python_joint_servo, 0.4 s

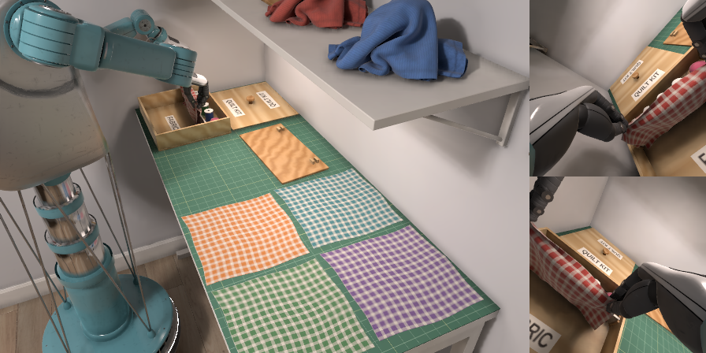R joints 65 2 -94 71 26 -77 105, 519 21 910, 3 10 -99, 93 -36 0, 0, tips 15 37 125, 20 51 126, 5 48 126. L joints 39 16 -25 78 23 -68 -3, 594 200 950, 4 10 -99, -93 36 0, 0, tips 14 -43 123, 22 -47 125, 6 -45 124. Torso joints 422. Base. Camera -248 -1106 1587, 55 59 -59, 71 -71 -4
right.servo_j([1.135, 0.040, -1.638, 1.243, 0.457, -1.348, 1.824])
right.gripper.move(0.000)
right.move_thumb(0.015, 0.037, 0.125)
right.move_index(0.020, 0.051, 0.126)
right.move_middle(0.005, 0.048, 0.126)
left.servo_j([0.674, 0.286, -0.429, 1.353, 0.408, -1.179, -0.048])
left.gripper.move(0.000)
left.move_thumb(0.014, -0.043, 0.123)
left.move_index(0.022, -0.047, 0.125)
left.move_middle(0.006, -0.045, 0.124)
torso.move(0.422)
base.move(0.000, 0.000, 0.000)

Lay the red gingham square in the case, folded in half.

right.servo_j([1.090, 0.037, -1.664, 1.268, 0.407, -1.359, 1.867])
right.move_thumb(0.016, 0.055, 0.120)
right.move_index(0.020, 0.040, 0.122)
right.move_middle(0.005, 0.042, 0.123)
left.servo_j([0.577, 0.318, -0.422, 1.430, 0.398, -1.150, -0.034])
left.move_thumb(0.020, -0.073, 0.107)
left.move_index(0.018, -0.026, 0.113)
left.move_middle(0.005, -0.036, 0.119)
